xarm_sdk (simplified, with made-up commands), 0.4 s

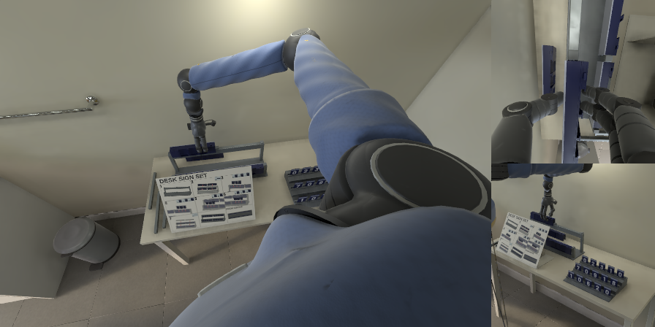R 797 -341 204, 1 3 -100, -85 52 1, 27, tips 0 -25 175, 15 25 178, -15 24 177. Base. Head -41 52. Camera 115 -57 953, 46 -40 -79, -65 -76 0
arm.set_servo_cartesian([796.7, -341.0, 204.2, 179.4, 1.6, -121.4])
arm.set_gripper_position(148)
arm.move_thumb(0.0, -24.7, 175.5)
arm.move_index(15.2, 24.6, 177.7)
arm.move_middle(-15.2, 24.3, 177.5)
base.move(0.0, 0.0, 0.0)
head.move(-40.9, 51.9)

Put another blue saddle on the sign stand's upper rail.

arm.set_servo_cartesian([796.7, -341.1, 168.6, 179.3, 1.7, -121.4])
arm.set_gripper_position(66)
arm.move_thumb(0.0, -15.6, 172.5)
arm.move_index(15.2, 16.6, 175.7)
arm.move_middle(-15.2, 17.3, 175.5)
head.move(-40.7, 51.9)
